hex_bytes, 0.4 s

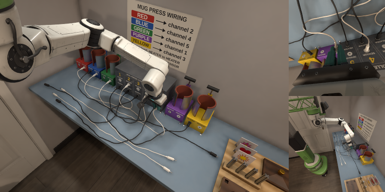R 117 616 576, 23 94 26, -77 1 64, 11. Base. Camera 736, 5 69 72, 100 -8 0

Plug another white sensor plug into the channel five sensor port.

74F9B693178F7FB6E7FFF800800800
